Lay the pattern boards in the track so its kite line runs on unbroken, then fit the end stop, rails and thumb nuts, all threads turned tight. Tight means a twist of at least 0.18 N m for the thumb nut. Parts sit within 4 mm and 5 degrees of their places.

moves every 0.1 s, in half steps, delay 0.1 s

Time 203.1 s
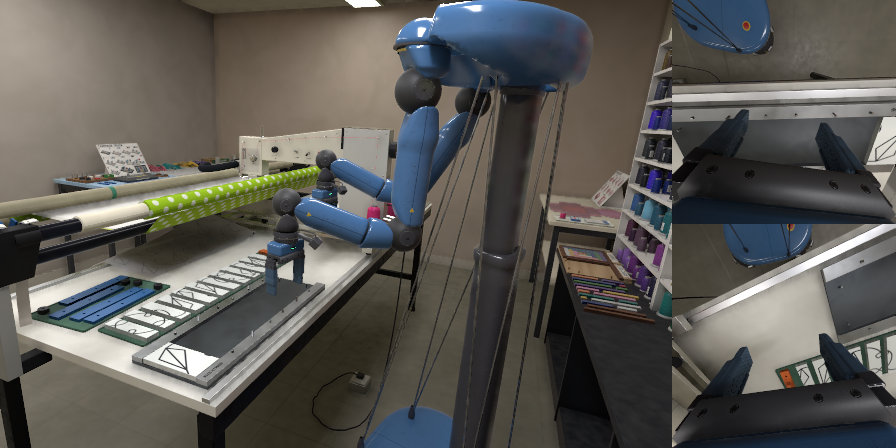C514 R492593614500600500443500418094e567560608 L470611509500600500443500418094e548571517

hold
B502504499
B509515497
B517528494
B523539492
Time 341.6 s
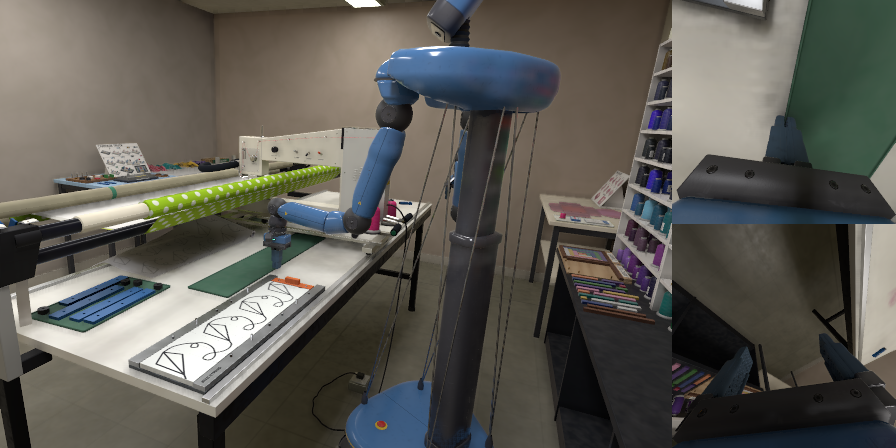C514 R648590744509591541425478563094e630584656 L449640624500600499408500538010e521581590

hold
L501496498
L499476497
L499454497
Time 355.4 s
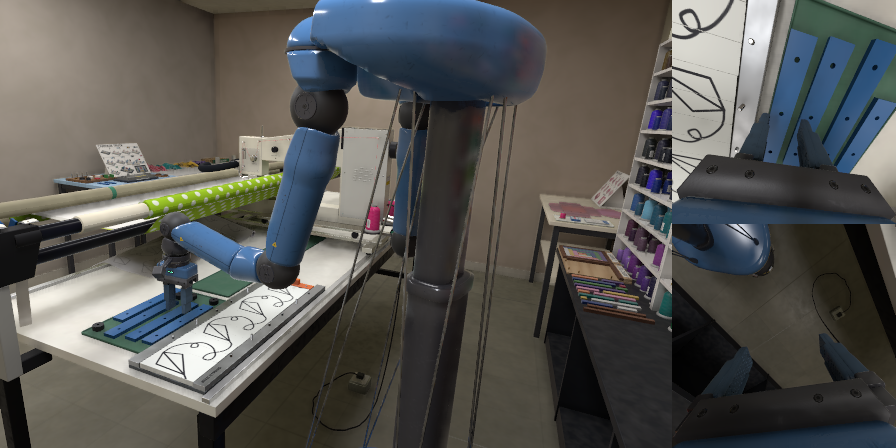C514 R579624619500600500433500574094e556584545 L399630506499600500406499534040e471582470

L503528499
L502514501
hold
hold
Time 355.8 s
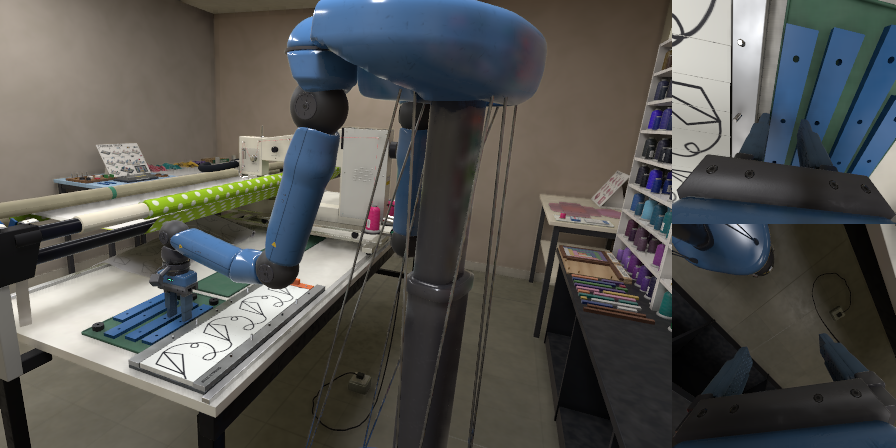C514 R579624619500600500433500574094e556584545 L399635506500600500407500538040e471581471

L500500500
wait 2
L503506499500502500500
L503512497
L503516497
L503516499
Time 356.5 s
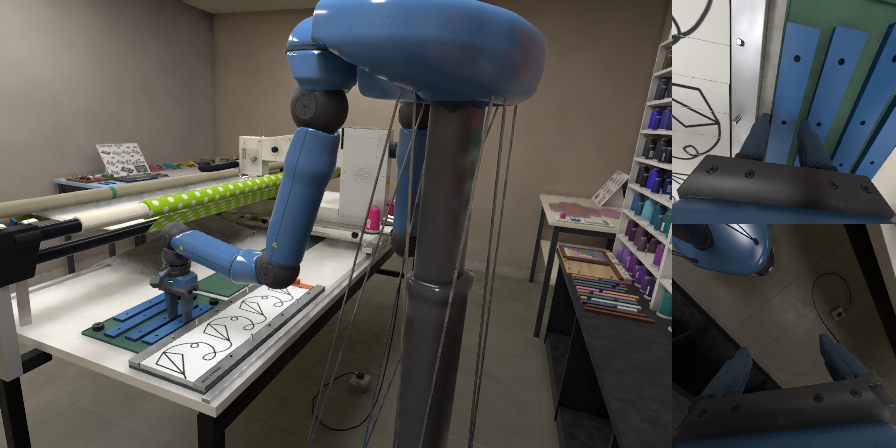C514 R579624619500600500433500574094e556584545 L400636506500600500408500539040e471582470

L500510500
hold
hold
L500500500500500500487
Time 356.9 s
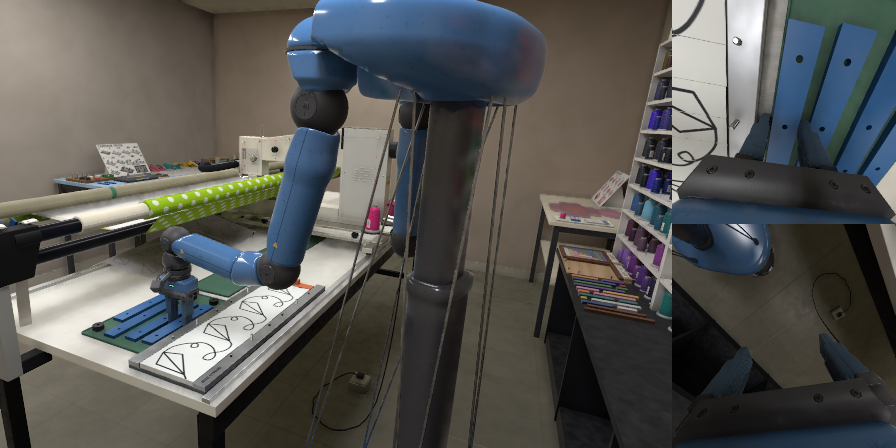C514 R579624619500600500433500574094e556584545 L400639505500600500408500539040e472582470

hold
hold
L500500500
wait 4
L500480500
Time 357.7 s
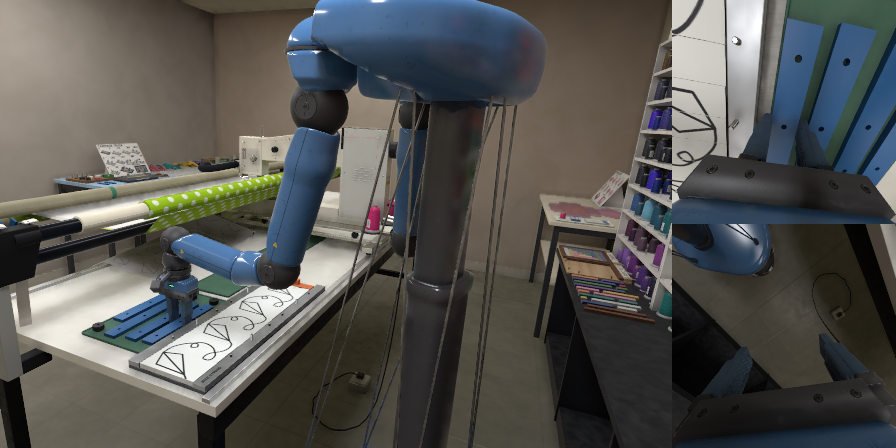C514 R579624619500600500433500574094e556584545 L400639505500600500408500539035e471582470

L505458498
L525440489
L552436478
L585460464
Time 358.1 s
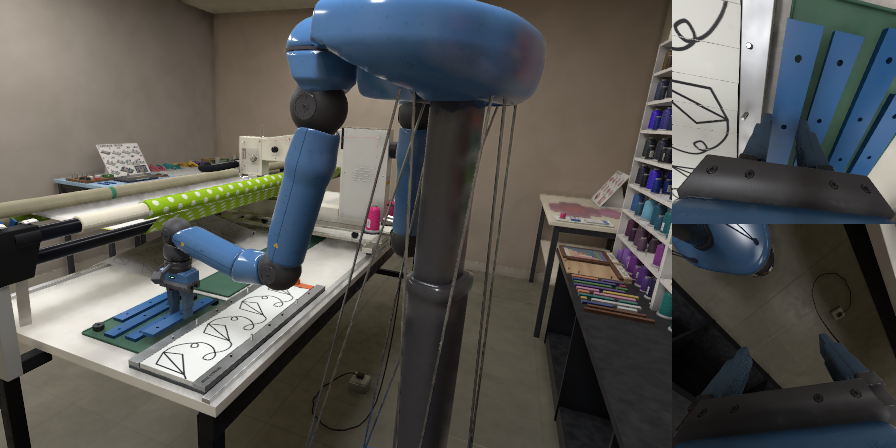C514 R579624619500600500433500574094e556584545 L402631505500600500408500539035e473582469

L607490455
L618502451
L615504452
L602504457
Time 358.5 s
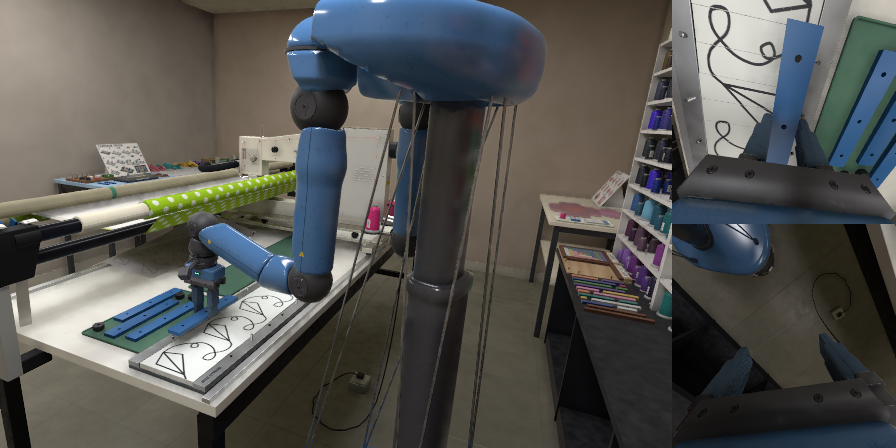C514 R579624619500600500433500574094e556584545 L424626495500600500408500539035e493584460

L585504464
L560506475
L538508485
L519508491
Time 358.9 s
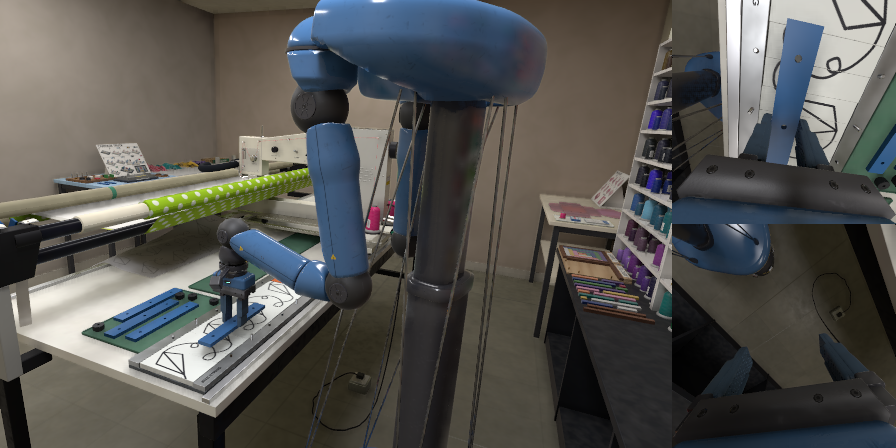C514 R580624619500600500433500574094e556584545 L443627487500600500408500539035e512582449

L506508496
hold
hold
hold
